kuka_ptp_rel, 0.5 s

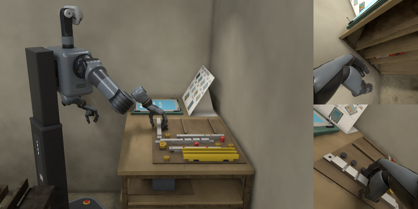R joints -2 71 -38 133 10 -81 98, 437 -311 912, 0 -1 -100, 80 -60 1, 37, tips 17 21 123, 26 74 125, 6 74 125, -15 74 121. L joints 22 85 -101 125 -37 -50 124, 291 261 787, 1 0 -100, -100 0 -1, 30, tips 17 -24 124, 26 -70 125, 6 -70 125, -13 -41 66. Torso joints 732. Base. Camera -622 -1659 1597, 58 75 -31, 79 -61 1

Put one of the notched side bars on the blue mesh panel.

R: PTP_REL {A1 0.01, A2 -0.04, A3 -0.04, A4 -0.14, A5 -0.02, A6 0.11, A7 -0.02}
R: GRIP(30.2)
R: SET_thumb({thumb_x -0.1, thumb_y 5.1, thumb_z 0.0})
R: SET_index({index_x 0.3, index_y 1.0, index_z -0.8})
R: SET_middle({middle_x 0.0, middle_y -3.6, middle_z -0.4})
R: SET_ring({ring_x 0.4, ring_y -3.6, ring_z 0.0})
L: PTP_REL {A1 0.02, A2 -0.03, A3 0.01, A4 0.00, A5 0.07, A6 -0.01, A7 -0.06}
L: GRIP(30.0)
